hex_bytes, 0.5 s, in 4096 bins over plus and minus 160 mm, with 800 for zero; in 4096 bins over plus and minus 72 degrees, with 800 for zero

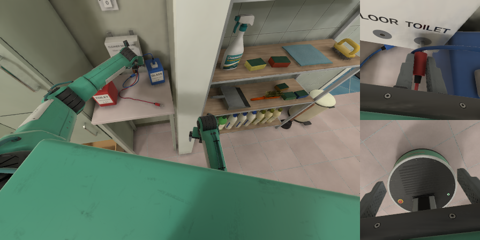R 121 697 281, 0 100 0, 98 0 -18, 110. L -294 550 780, -11 72 68, 99 0 16, 19. Base. Camera 1577, 0 85 52, 100 0 0

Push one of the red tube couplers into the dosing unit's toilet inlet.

8008008008008008000008227FD82A80E80A7FFFF7800800800
